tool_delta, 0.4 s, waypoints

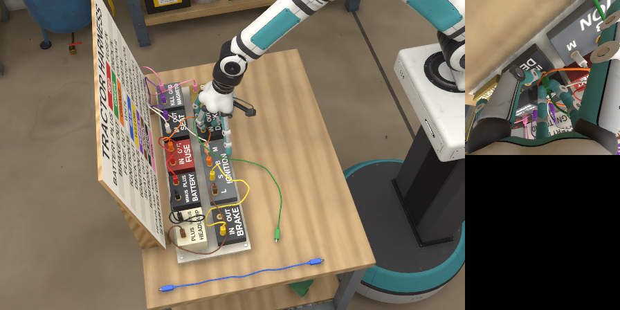R -123 1098 833, -34 94 -6, -92 -34 -17, 20, tips 0 -18 147, 113 -37 129, 11 14 147, -11 14 147, -113 -36 129. Base. Camera 1171, -4 84 55, 100 5 0

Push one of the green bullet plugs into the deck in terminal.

R500499505500500500496t500500500i500500500m478498492r520496491l500500500
